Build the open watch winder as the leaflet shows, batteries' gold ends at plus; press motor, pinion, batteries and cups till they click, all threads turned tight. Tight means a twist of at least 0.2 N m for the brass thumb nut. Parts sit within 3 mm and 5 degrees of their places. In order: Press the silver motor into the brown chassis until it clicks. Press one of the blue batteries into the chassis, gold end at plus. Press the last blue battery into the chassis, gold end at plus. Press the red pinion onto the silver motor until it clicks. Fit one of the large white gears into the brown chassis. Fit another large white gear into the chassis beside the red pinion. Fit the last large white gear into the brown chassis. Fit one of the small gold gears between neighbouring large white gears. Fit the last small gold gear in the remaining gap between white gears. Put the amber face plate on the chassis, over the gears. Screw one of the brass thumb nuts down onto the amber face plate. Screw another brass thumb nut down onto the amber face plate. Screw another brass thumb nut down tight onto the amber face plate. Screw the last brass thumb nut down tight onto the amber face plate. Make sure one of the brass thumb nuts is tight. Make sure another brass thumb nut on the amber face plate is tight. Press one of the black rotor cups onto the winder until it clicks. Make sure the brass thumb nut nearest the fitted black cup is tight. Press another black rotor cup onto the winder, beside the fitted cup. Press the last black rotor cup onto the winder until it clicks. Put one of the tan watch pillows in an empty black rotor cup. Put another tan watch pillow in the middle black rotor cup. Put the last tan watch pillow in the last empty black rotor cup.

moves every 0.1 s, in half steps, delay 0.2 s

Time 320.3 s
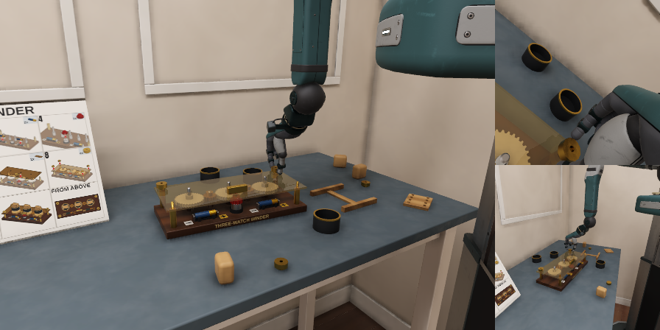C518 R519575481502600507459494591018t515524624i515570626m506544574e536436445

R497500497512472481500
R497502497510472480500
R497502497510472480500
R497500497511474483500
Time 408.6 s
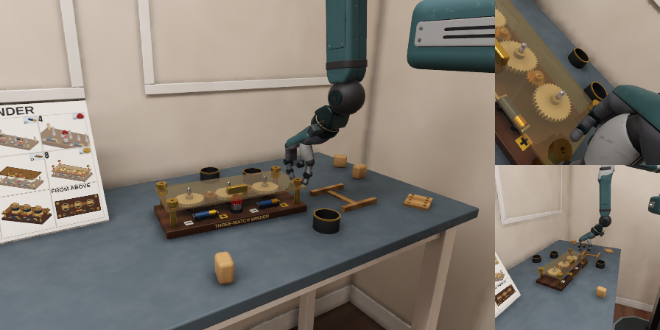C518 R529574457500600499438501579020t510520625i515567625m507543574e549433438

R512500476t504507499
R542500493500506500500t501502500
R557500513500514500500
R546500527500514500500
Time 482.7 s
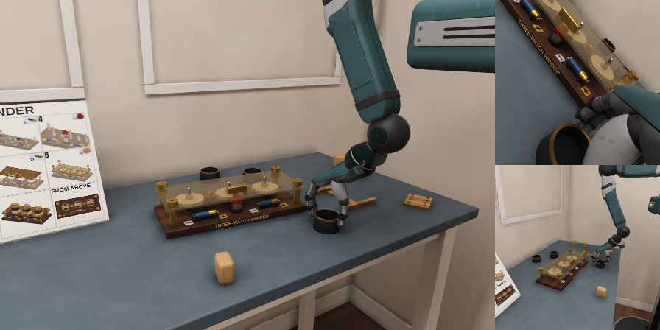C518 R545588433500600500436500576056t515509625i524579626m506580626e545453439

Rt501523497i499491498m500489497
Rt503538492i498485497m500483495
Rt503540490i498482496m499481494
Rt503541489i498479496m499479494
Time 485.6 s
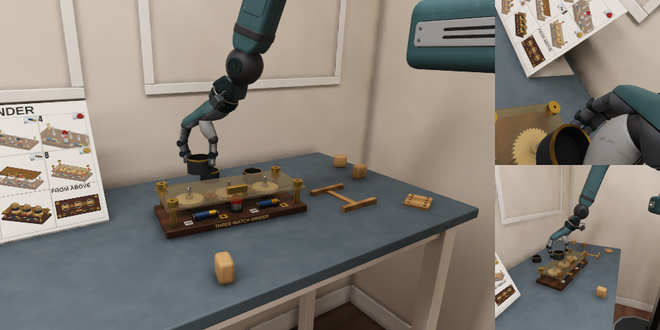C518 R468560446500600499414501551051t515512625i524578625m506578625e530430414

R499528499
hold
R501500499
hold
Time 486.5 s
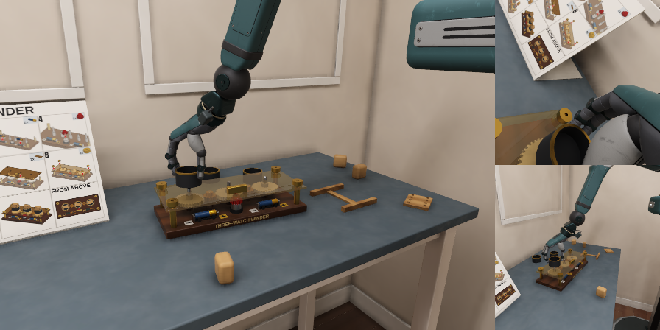C518 R465566445500600500413500550051t515512625i524578625m506578625e528436414

R500510500
R500510500500498500500
R500510500
R500510500
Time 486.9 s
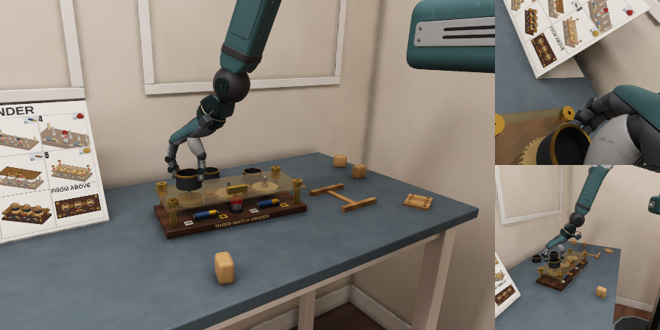C518 R465568445501600501412500548051t513511624i524577625m506578625e528437414

R500510500
R501508501
R501508501t504540489
R501508501
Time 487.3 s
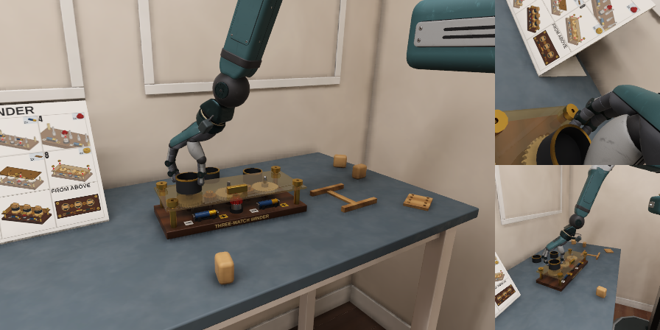C518 R465570445501600501412500548051t513511624i524577625m506578625e527439414

R500500500500500500500
hold
R501500501
hold
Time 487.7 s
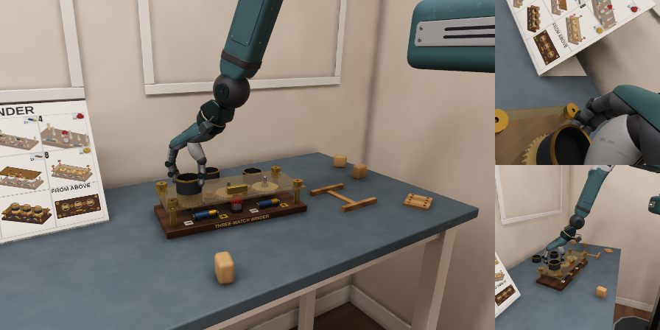C518 R465570445501600501412500548051t513511624i524577625m506578625e527439414

Rt505541489
hold
Rt505544488i498478495m500478493
R501504501t505550483i497475493m500475491
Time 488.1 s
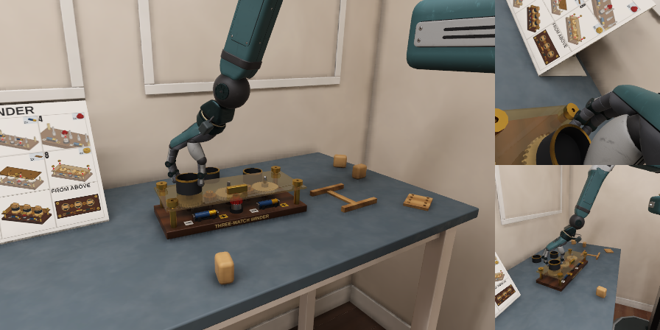C518 R465570445501600501412500548051t515511624i524577625m506578625e527439414

R500510500t505551482m499474491
R500516500
R500520500t506551482
R503524500
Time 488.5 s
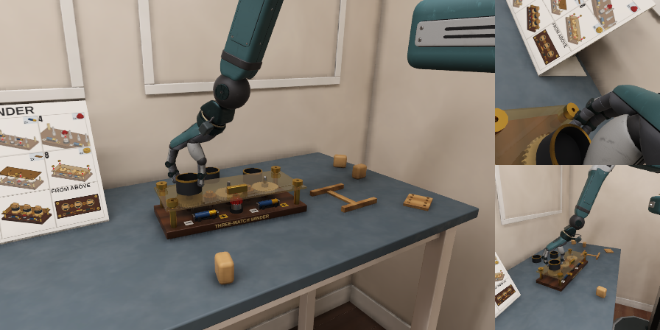C518 R465571445500600501412500548051t515511624i523576625m506577625e527440415

R503526500
R503528500
R503528500
hold
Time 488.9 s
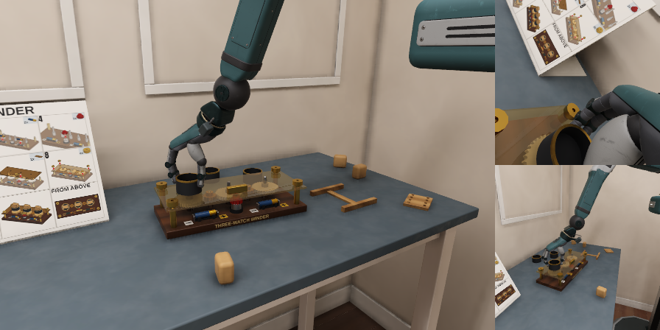C518 R465571445500600501412499548051t515510624i523576625m505577625e527441415

hold
R503516500t502533493i499485497m500485496
R503508500t500506500i500497500m500497500
R503508500500500500500t500498500i500502500m500501500
Rt500497500i500504500m500504500
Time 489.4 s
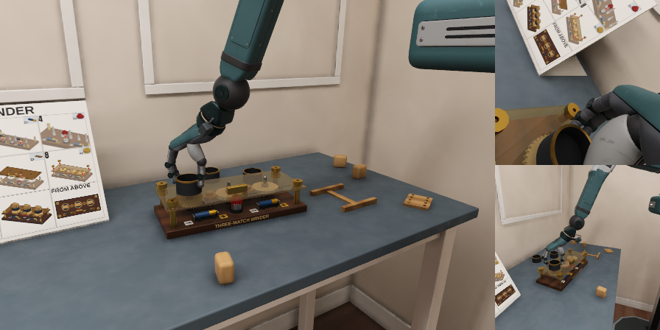C518 R465571445501600501412500548052t515509624i523576625m505577625e527440414

Rt500494499i500508500m500508500
R503502500t500491500i500514500m500514500
Rt500495500i500511500m501511500
Rt500500501i500505500m501504500
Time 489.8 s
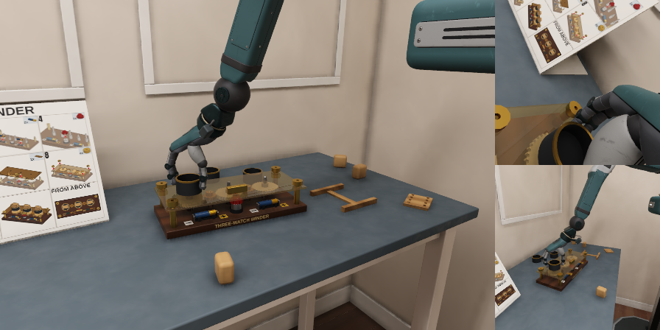C518 R465572445501600501412500548067t515503624i523585625m506585625e527441415

R500498500t500503500i500499500
R499482501
R500464500
R500454500
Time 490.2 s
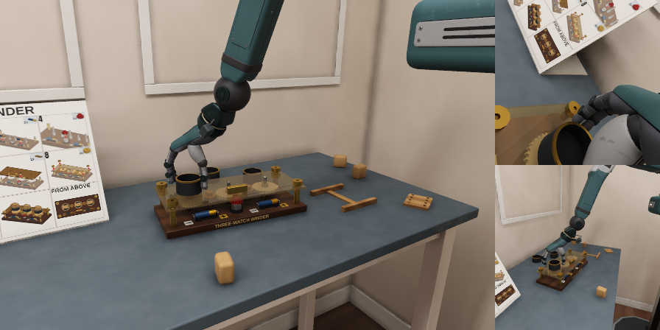C518 R465570445500600501412500548071t515503624i523590625m506590625e527439414

R500456500
R500472500
hold
hold
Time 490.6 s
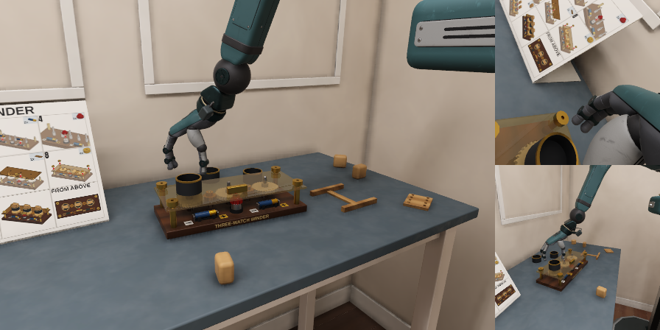C518 R465562445500600501412500548071t515504624i523589625m506590625e529432413

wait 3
Ri500501500m500499500
Rt500497501i498505501m499488498
Rt500491500i495511500m498469483
Rt500486499i493513498m499457461
Rt501487499i494510498m501468455
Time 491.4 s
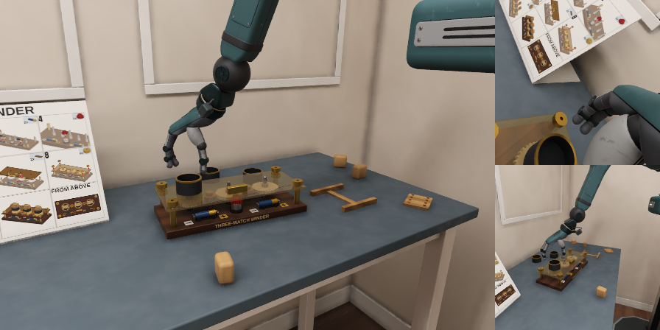C518 R465562445500600501412500548070t515500625i522595626m505576621e529432413

hold
Rt500497499m501497486
Rm500499495
hold
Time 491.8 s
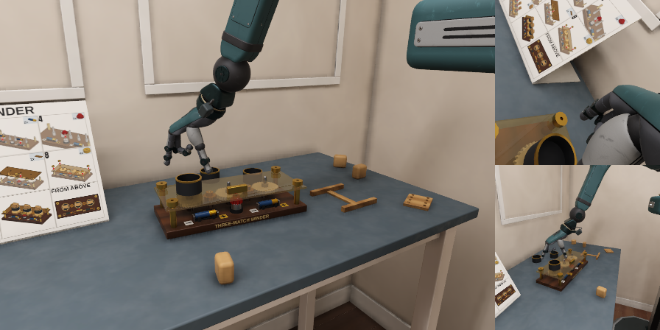C518 R465562445500600501412500548072t516488623i516605624m506544577e529432413

R494490503t500514502i499489502
R483476506t500516502m500500499
R472458509t500515501i500487501
R462446511t500510500i500490500
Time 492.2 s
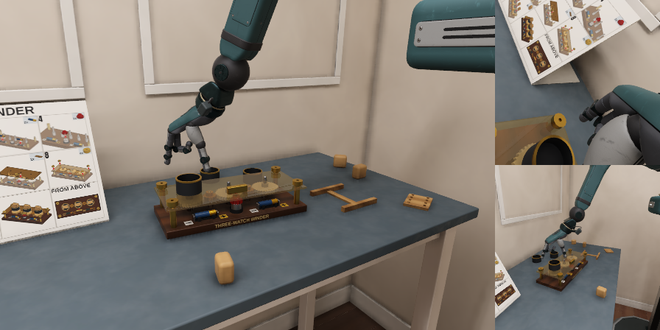C518 R463560446500600501412500548056t515498625i515596626m506543575e529431413

R455436512t500510499i500491499
R452430515500500500500t500513500i500490500
R452434515t500512500i500489500
R458442512499500501500t500510500i500488500
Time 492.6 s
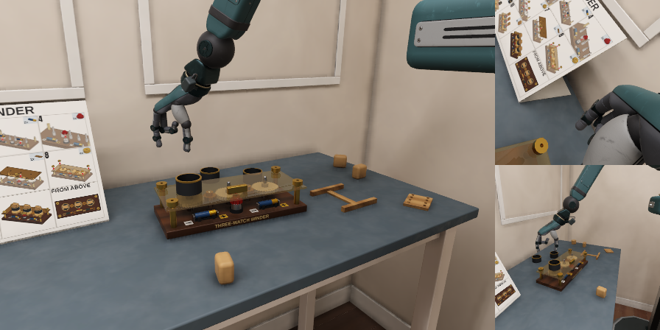C518 R454547449500600501412500547037t515512624i515584625m506544574e531426411

R470458508t500504500i500492500
R486480503500500500500t501510498i501488498m500500499
Rt500501500i500495500m501500500
Rt500502500m500500501
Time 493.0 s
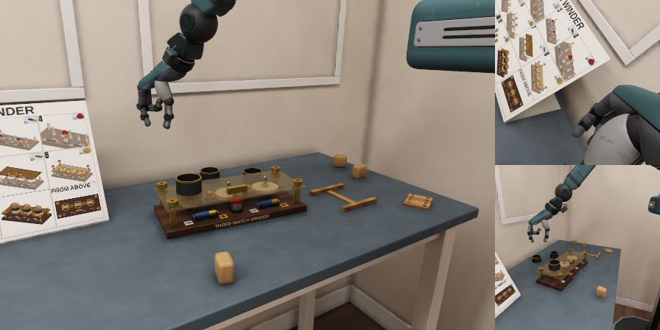C518 R448538450500600500412500547021t515521624i515572625m506543574e531424410

Rt501514497i501485496m500500499
Rt501500500i500499500m499500500
Rt500498501i500503501
R503500500i499509502m500500501
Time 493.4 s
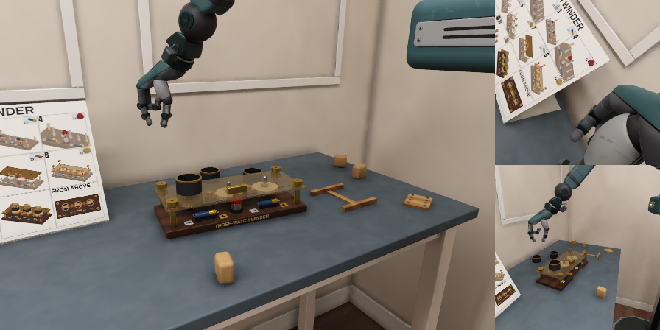C518 R448538450500600500412500547006t516531623i516561623m506543573e531424410

hold
Rt500499500
R500500500
hold
R500502500
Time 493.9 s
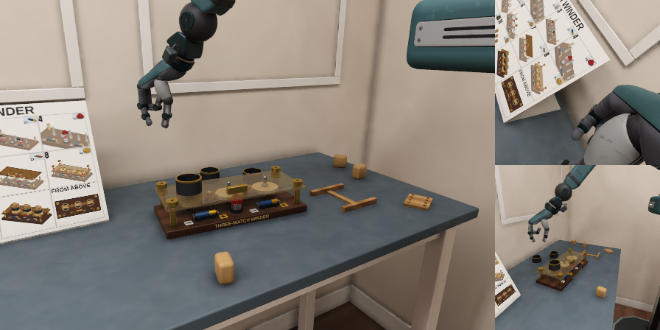C518 R448538450500600500412500547017t515524625i515569625m506543574e531424410

R500510500e500510500
R500524500e500524500
R500540500e500538500
R500550500e497548500
R500552500e499550501
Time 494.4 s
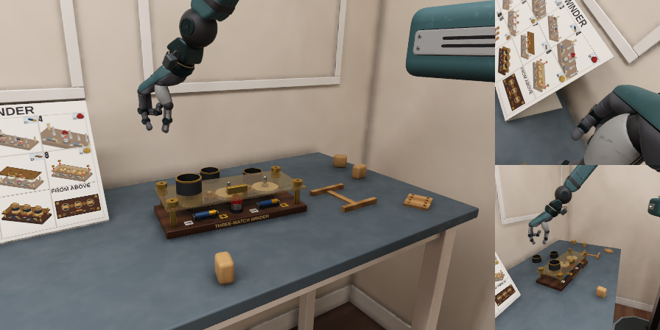C518 R448543450500600500412500547018t515524625i515569625m506543574e531429410

R500548500e500546500
R501542499e500542500
R501538499e500540500
R500530500e501534499
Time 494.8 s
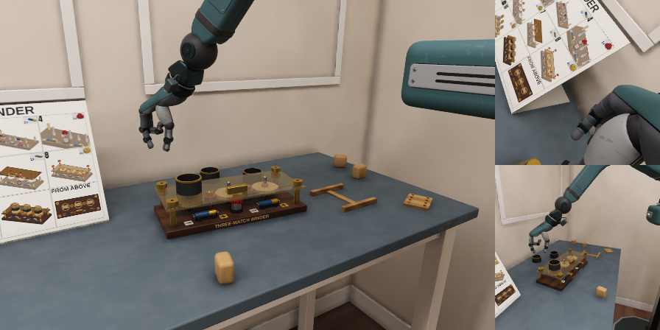C518 R448554450500600500412500547018t515524625i515569625m506543574e530439411

R500516500e504522498
hold
hold
hold
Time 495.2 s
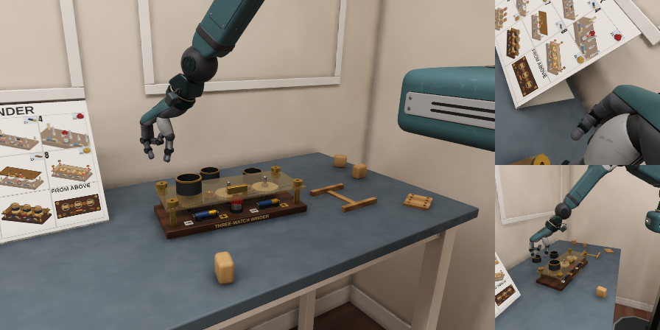C518 R448558450500600500412500547018t515524625i515569625m506543574e531444410

hold
R501524499
R504546498
R504554498
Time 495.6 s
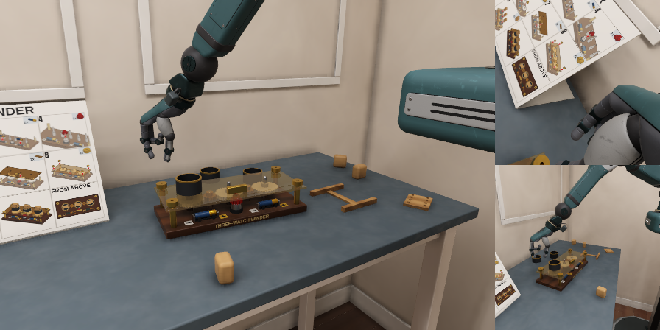C518 R448559450500600500412500547018t515524624i515569625m506543574e531445410

R501546499
R501526499500500500500
hold
R500500500
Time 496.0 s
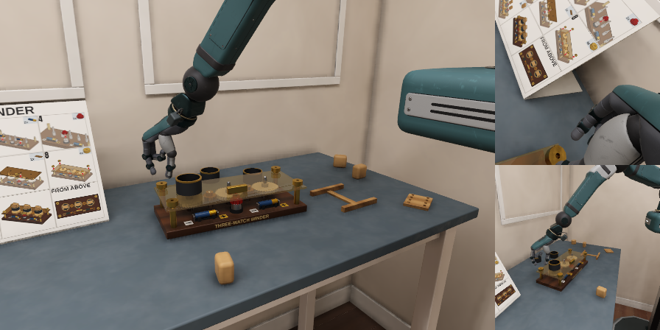C518 R449569450500600500412500547018t515524625i515569625m506543574e528451412

hold
R500502500
R500508500
R500514500
R500518500
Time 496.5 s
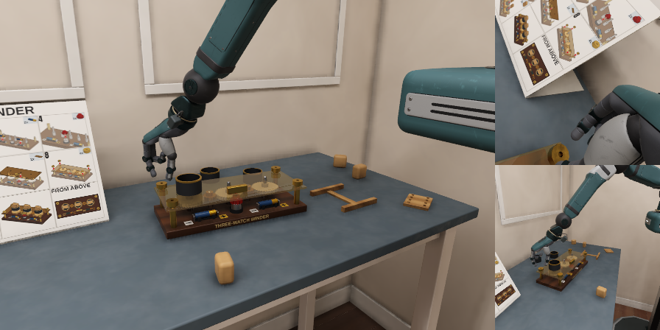C518 R449569450500600500412500547018t515524624i515569625m506543574e528452412

R500520500
R500518500
R500516500
hold
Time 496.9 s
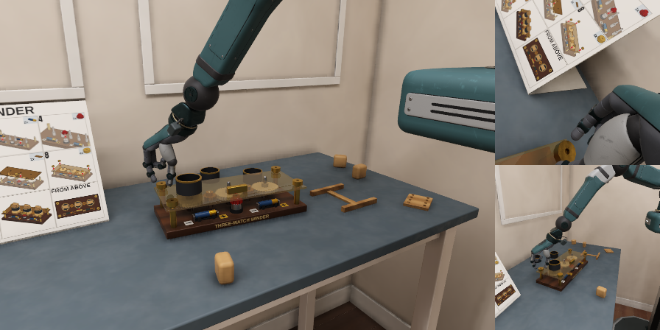C518 R448573450500600500412500547018t515524624i515569625m506543574e527455412

hold
R501500501
hold
hold
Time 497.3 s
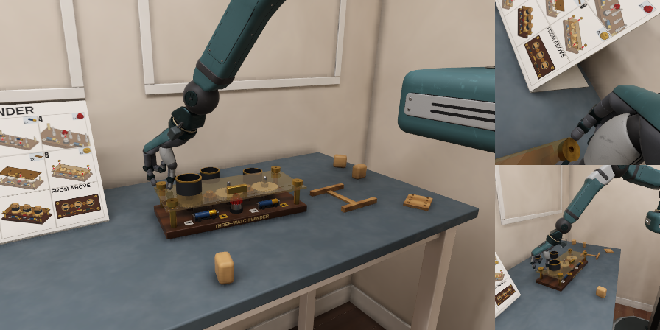C518 R448575450500600500412500547018t515524625i515569625m506543574e527456412

hold
R500498497507490498500
R500498494516480498500
R500500494517478497500
R501500496516480498500
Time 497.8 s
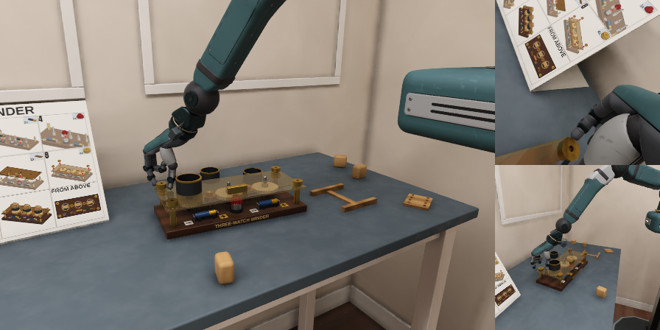C518 R448574450501600504410499543017t515524624i515569625m506543574e527455412

R501502499510488498500
R501502499t499499500
hold
R501500499500500500500t498498500
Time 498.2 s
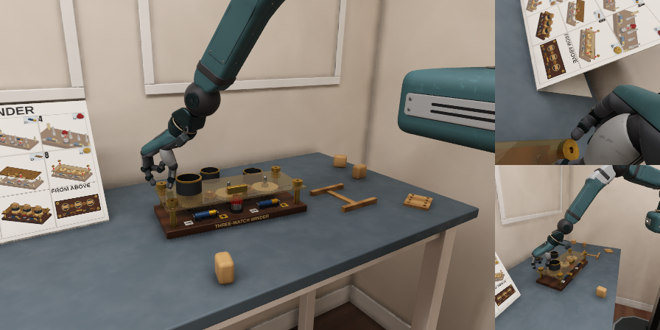C518 R448574450501599513405497531016t516525624i515569625m506543574e527455411

Rt499504500i500495500
hold
R501500499t500504500i500495500
Rt500504500i500495500
Rt500501500i500498500
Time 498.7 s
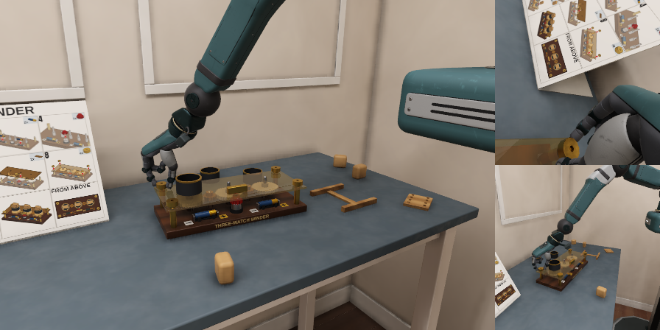C518 R449574449501599513405497531011t515529624i515566626m506543574e527455411

Rt501510497i502489497m500500498
Rt502520493i503480492m500500497
Rt503526490i505473489m500500497
Rm500500497
Rt502526490m500500497
Ri499474489m500500497
Rt504525491m500500497
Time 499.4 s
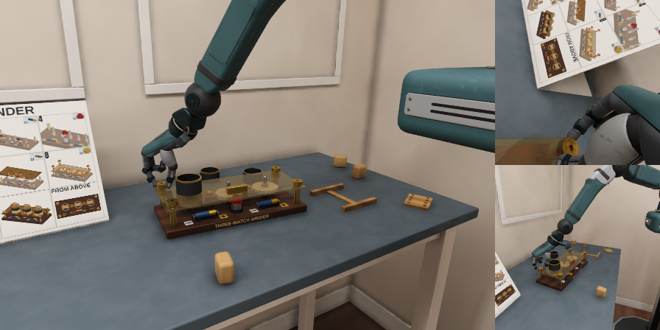C518 R449575450501599513405497532007t515531624i523563626m506543571e527455412

Rt508525490m500500497
Rt507520493i503481493
Rt503507498i502493498m500500501
Rt500499500i501501500
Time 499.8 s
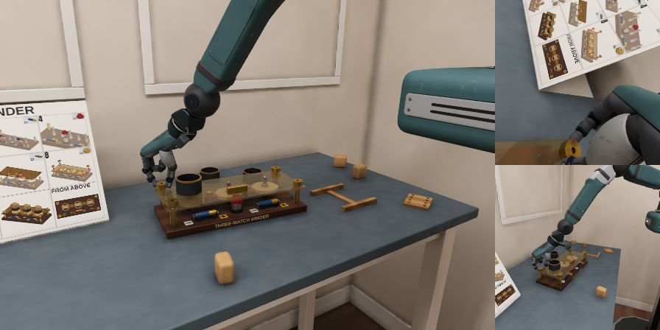C518 R448575449501599513405497531007t511531624i515563625m506544567e527455411

Rt500497500i501503500
Rt501496500i501505500
Rt503494500i500506500m500500502
Rt503496500i499505500m500500504
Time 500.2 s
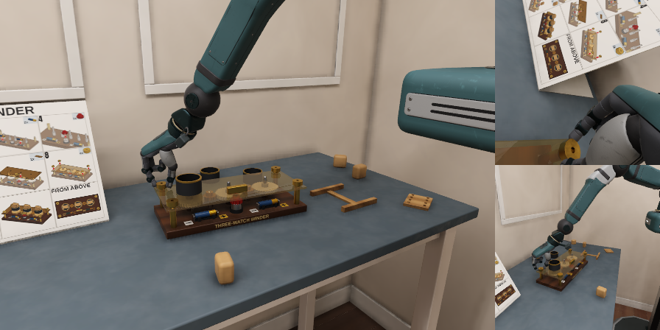C518 R449575449501599513405497531011t511528624i517566625m506544568e527455411

Rt503497500i498501500m500500505
Rt503497501
Rt503497501m500500502
Rt503496501m500500501
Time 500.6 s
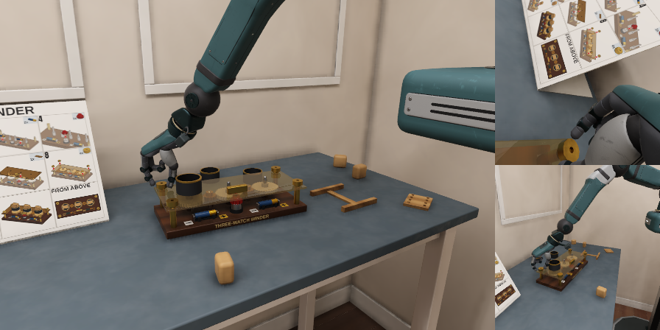C518 R448574449501599513405497531016t513526623i515570625m506543572e527455411

Rt503496501m500500501
hold
R504502498503498500500
R504502498508488500500
R504502496518480498500
R504504496521474498500t500496500
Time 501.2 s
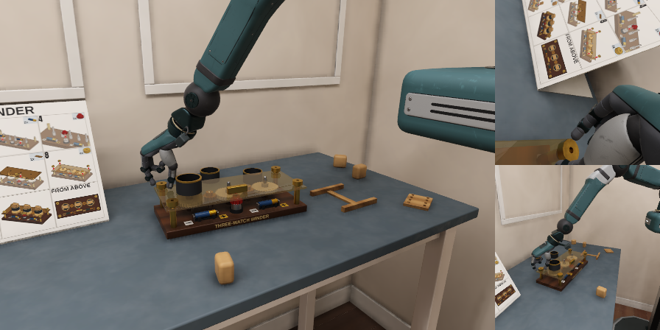C518 R448574449501599514405497530017t516525625i515570625m506543574e527455411

R506506494523474497500
R506506494523474497500t498495500
R506506494521476498500t497494500
R506506494514484500500t496493501
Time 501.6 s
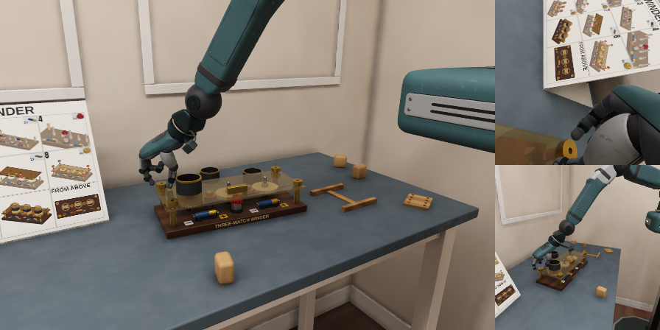C518 R448574449500596527401496514015t518526624i515570625m506543574e527454410

Rt496492501
Rt495491501
Rt495491500
Rt497496500i500495500
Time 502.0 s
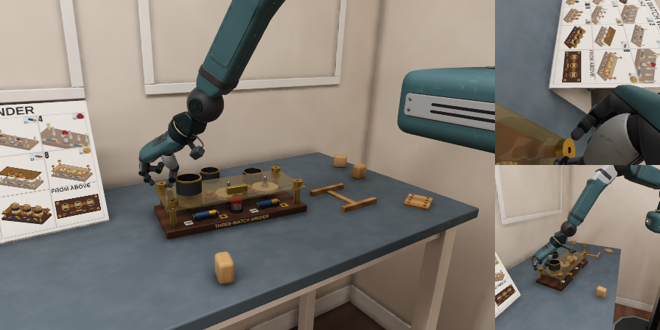C518 R448574450497593537400496502015t517527624i515570625m506543574e526454410

R505506491t499499500
hold
Rt500498500i500495500
Rt500499500i500499500
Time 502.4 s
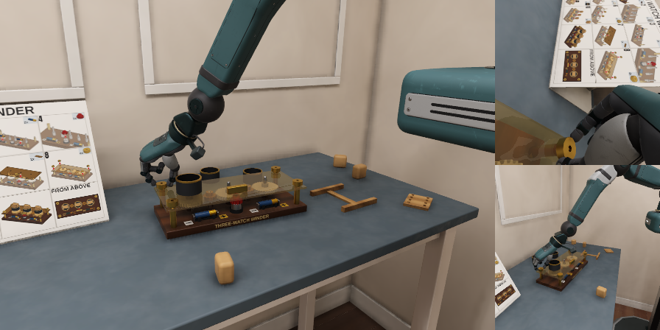C518 R449574450498593537400496502011t515529624i515566625m506543574e526454410

Rt501505499i501493498m500500499
Rt501511497i502488496m500500497
Rt502514496i502485495
Rm500500497
Rt502514496i503484495m500500497
